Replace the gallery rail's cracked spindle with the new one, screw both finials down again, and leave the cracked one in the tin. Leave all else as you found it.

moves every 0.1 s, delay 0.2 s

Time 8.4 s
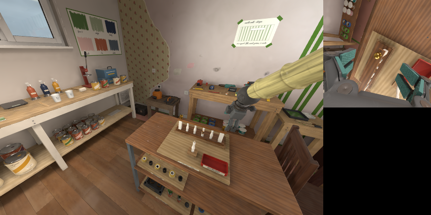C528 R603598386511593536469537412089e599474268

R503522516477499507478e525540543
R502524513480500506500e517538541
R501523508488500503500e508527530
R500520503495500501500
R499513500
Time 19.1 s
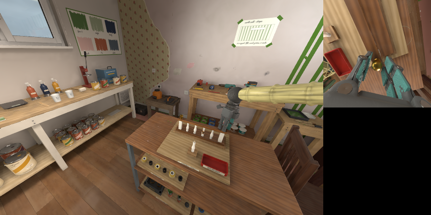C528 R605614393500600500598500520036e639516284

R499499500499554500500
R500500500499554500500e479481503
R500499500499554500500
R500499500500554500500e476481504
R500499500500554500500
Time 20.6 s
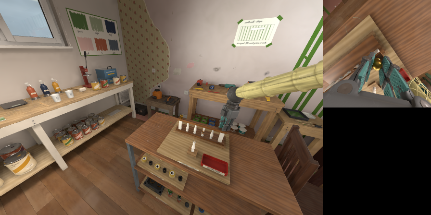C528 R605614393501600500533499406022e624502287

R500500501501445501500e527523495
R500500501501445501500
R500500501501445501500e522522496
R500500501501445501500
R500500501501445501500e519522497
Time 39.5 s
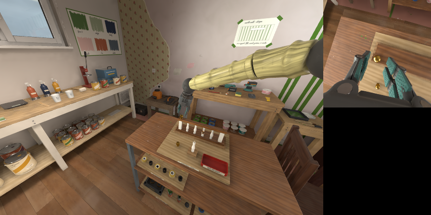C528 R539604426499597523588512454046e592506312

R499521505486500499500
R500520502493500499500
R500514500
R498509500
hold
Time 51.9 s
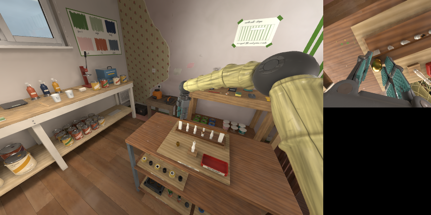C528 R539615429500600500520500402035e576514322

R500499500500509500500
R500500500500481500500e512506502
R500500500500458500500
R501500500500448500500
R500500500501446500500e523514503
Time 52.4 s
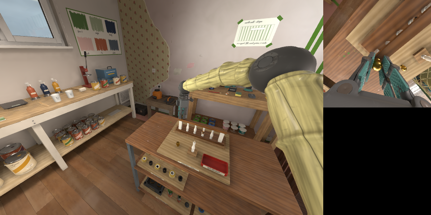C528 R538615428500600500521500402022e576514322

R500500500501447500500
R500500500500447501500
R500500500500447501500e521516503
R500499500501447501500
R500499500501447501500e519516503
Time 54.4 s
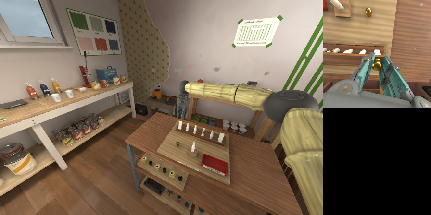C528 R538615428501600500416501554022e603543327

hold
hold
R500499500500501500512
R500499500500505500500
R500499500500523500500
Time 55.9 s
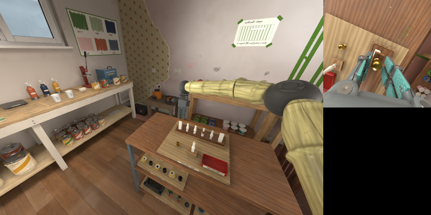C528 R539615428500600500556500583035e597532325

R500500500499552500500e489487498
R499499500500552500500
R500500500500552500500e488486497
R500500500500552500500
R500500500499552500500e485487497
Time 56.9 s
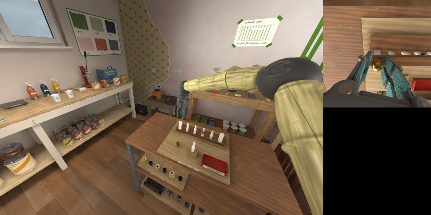C528 R539615429500600500555500417035e581517322

R500500500499549500482e480490498
R500500500500531499500
R500499500500509499500
R500499500500481500500
R500499500501459500500e520510503
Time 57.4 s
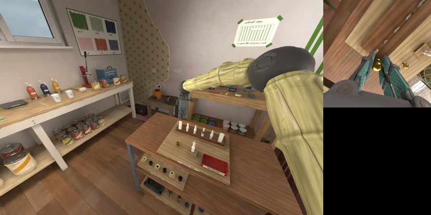C528 R539615429500600500493500400023e573513322

R500499500501449500500
R500499500500447501500
R500499500500447501500e522515503
R500499500500447501500
R500499500501447501500e520515503
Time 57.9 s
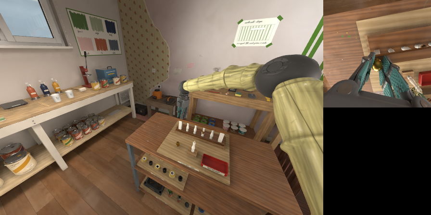C528 R539615428501600500573499431022e583519323

R500498500501447501500
R500498500501448501500e517515503
R500498500501448500500
R500499500501447500500e514515503
R500498500500447500500
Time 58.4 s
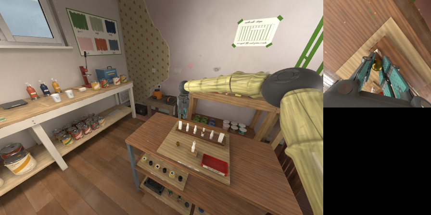C528 R539615428500600500597500522022e592527324

R500498500500448500500e512516503
R500498500501447500500
R500499500501447500500
R500498500500448500500e509513502
R500498500501448500500
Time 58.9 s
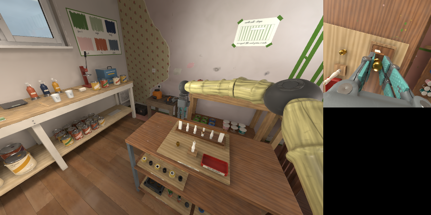C528 R538615428500600500535500594022e598534326

R500498500501448500500e509514502
R500499499501447500500
R499499500501447500500
R500498500500447500500e505511502
R500498500500451500500
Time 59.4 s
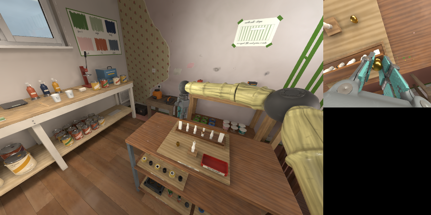C528 R538615428500600500441500581022e602541327

R500498500500470500500
R500498500500489500500
hold
hold
R499499499501501500513
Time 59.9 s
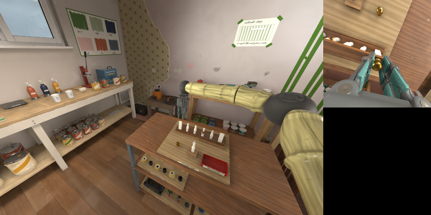C528 R539615428500600499411500545022e603544327

R499499499501505500500
R500498500500522500500e499497499
R499500500499541500500
R499500500499551500500e495491498
R500499500500552500500
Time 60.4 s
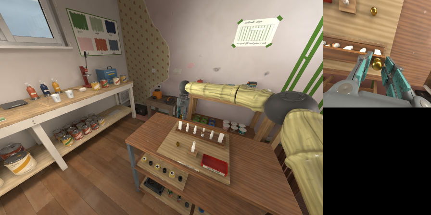C528 R538615428500600500430500571035e602542327

R501500500500552500500e495489498
R500500500500553500500
R499500500499552500500e492488498
R499499499499552500500
R500500500500552500500e492487498
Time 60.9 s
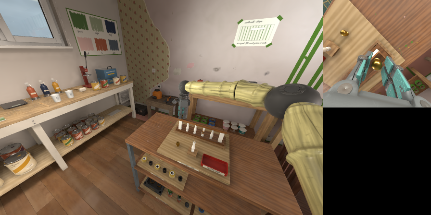C528 R538615429500600500520500598035e599536326

R500500500500552500500
R500500500500552500500e490487498
R500499500499552500500
R500499500499552500500e488487498
R500499500500552500500
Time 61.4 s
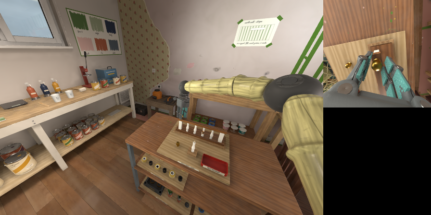C528 R539615429500600500592500538035e593528325

R500500499500552500500e487486497
R499499500500552500500
R500500500499552500500e484487498
R500499500499552500500
R500500500500552500500e483487497
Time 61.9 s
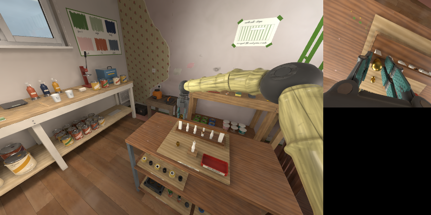C528 R539614429500600500583500445035e586521323

R500499500500552500500
R500500499499552500500e480488497
R500499500500549500482
R499500500500531500500
R500499500500509500500
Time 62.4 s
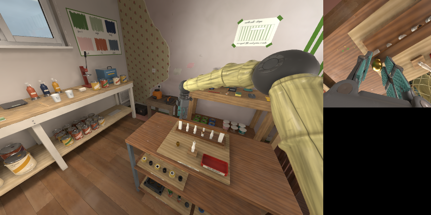C528 R539614429500600500502500400034e575514321

R500500500500481500500e510506502
R500500500500459500500
R500500500500449500500e522514504
R500500500500447500500
R500499500501447500500e521514503
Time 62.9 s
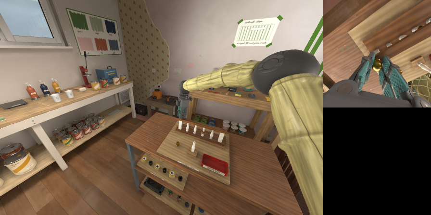C528 R539614429500600500541500409022e580516322

R500499500501448501500
R500499500500448501500
R500499500500448500500e517515502
R500499500501447500500
R500499500501447501500e517515502
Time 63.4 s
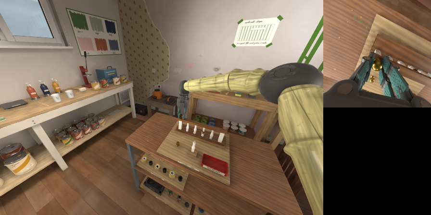C528 R539614428501600500599499483022e589524324

R500499500500447501500
R500499500500448500500e513515502
R500499500501448500500
R500499500501447500500e511514502
R500499500500447500500
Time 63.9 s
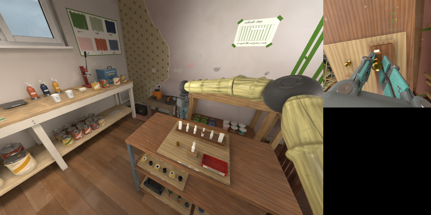C528 R538615428500600500568500573022e596532325

R500499500500448500500e509514502
R500499500501448500500
R500499500501448500500e509513501
R500499499500447500500
R500499500500447500500
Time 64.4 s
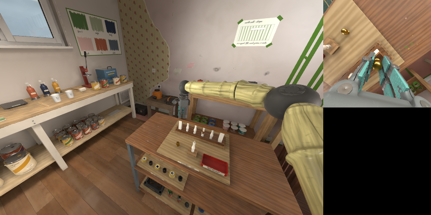C528 R538614429500600500477500597022e601539326

R500497500500447500500e505511502
R500497500501451500500
R499499500500470500500
R499499500500489500500
hold
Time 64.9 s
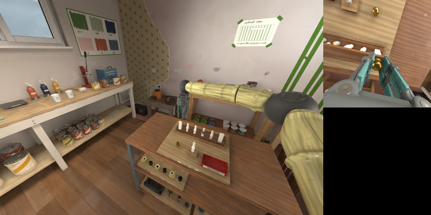C528 R538614428500600500412500547022e603544327

hold
R500497499
R500495499
R499491499500501500500
R497489497500503500500e500496499
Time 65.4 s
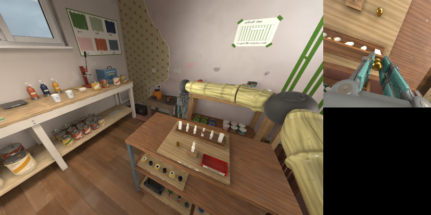C528 R538613428500600500411500545022e603543327

R492492491500510500500e502494497
R486500483500519500500e503491495
R479512474500528500500e503490495
R474523467499536500500
R471530465499540500500e489473493
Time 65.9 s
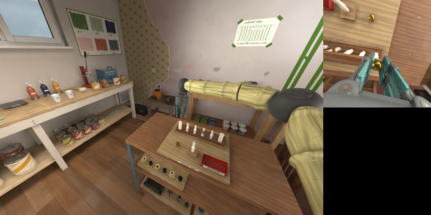C528 R533612421500600500426500567022e604539325

R471533465499541500500e475460493
R472537466499540500500e474469496
R475541468499538501500e479484500
R481543473499530501500e484497504
R485540480500520500500e487504507
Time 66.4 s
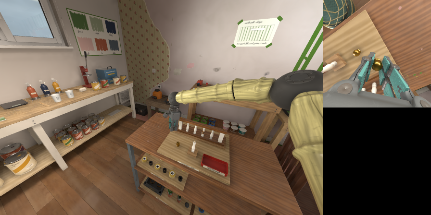C528 R518631403500600500491500600022e595525323

R490532488500510500500
R494523495500504500500
R499514498
R500507499
hold
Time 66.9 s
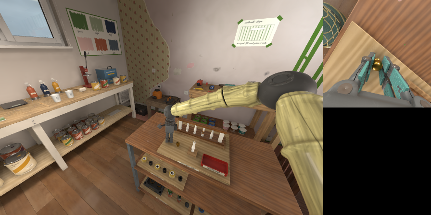C528 R513647397500600500510500599022e589528326

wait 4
R501500500
hold
hold
hold
R500500500500500500523
hold
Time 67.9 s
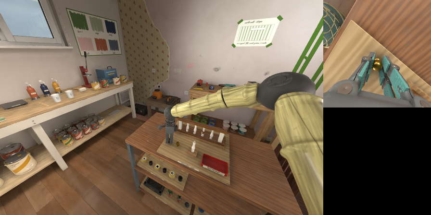C528 R513648397500600500510500599022e590529326

hold
hold
hold
hold
R500495500
R500489500
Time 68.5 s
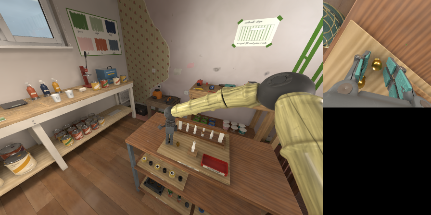C528 R514648397500600500510500599046e590529326

R505480501503501500500
R511472502506503500500e510478485
R522465503511506500500e515467475
R533463505517508500500e517458467
R543462506520510500500e518453460
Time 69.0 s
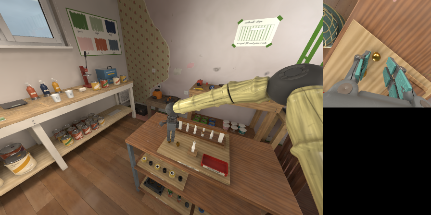C528 R519636398500600509515491598046e594519319

R548464507521511501500e516454458
R551466508518512502500e516462459
R552467508514511503500e520472462
R553468507509510503500e527484467
R553469507504510503500e533494471
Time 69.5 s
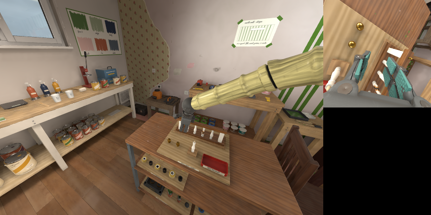C528 R545617402503591542534460585046e604497298

R549473507501508503500e532501477
R543479507500505502500e528503481
R532486505500503501500e520504487
R520492503e513503492
R509496502
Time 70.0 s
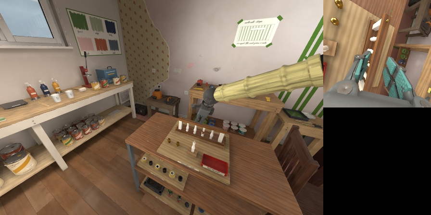C528 R569604405504589545547459578046e619497286

hold
hold
hold
hold
hold
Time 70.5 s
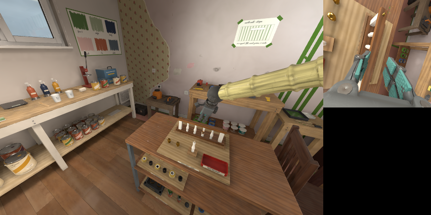C528 R571603406504589545547458578046e621498285

hold
R500502502495500500500
R501506505488500501500
R502512510480500502500
R502517512474500502500e496538540
R501521510475500502500
R500524508480500502500
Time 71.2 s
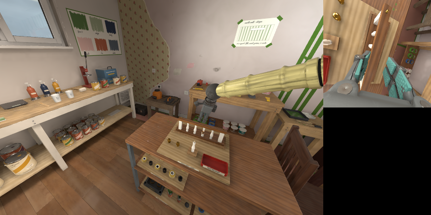C528 R572606409502597525547477585046e621508296

R500524504489500501500
R499522501
R500517500500500500500
R500510500500500500500
R500505500
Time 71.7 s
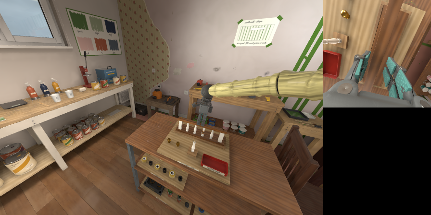C528 R572619411500600500548500588046e617519307

hold
hold
hold
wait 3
R499500500500500500460
R499500500500500500460
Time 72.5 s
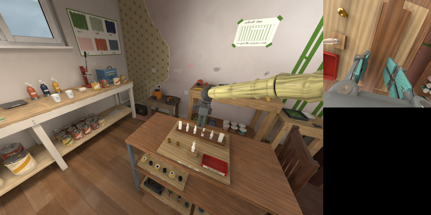C528 R572621411500600500548500588046e617520307

R500500500500500500460
R501500501500500500472
hold
hold
R501499500
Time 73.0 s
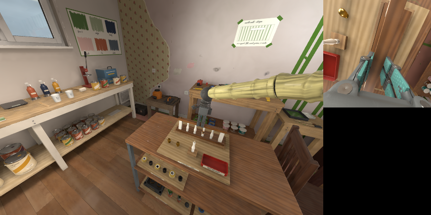C528 R572621411500600500548501588027e617520308

R501496500
R501490501
R500484501
R499479500e501493495
R498476498e502492493
R496481492
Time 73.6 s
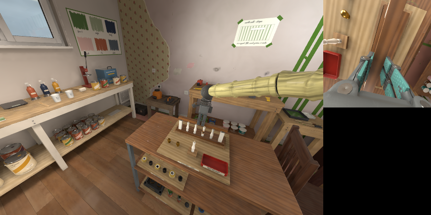C528 R572615411500600500548500588027e617518306

R491492483
R486510475
R483528470
R483544470e505505500
R486553474e504512506
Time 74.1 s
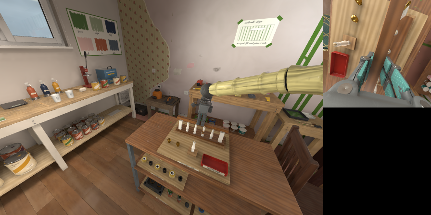C528 R567617401500600500548500588027e618513302

R489555481e501516511
R492551488e498517513
R496541493e498515512
R498528496e498511509
R500516498e499507506
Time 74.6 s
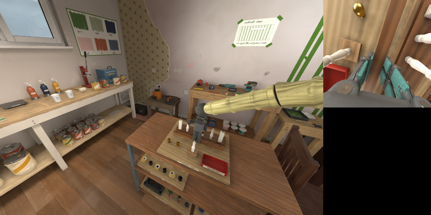C528 R562644392500600500548500588027e618521307

R500508500e500504503
R500503500
hold
hold
R500500500500500500516
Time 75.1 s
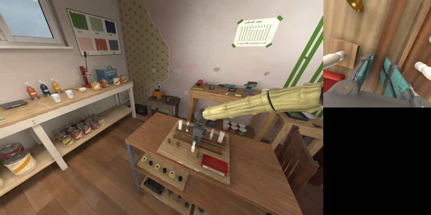C528 R562649391500600500548500588027e618523309

hold
hold
hold
hold
hold
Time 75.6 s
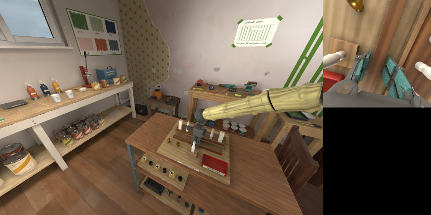C528 R562649391500600500548500588043e618523309

R499495500
R499489500
R500481500501501500500
R501475500502504500496
R502472500505510500500e501479484
R504472500509516500497e499474480
R507475500513524502500
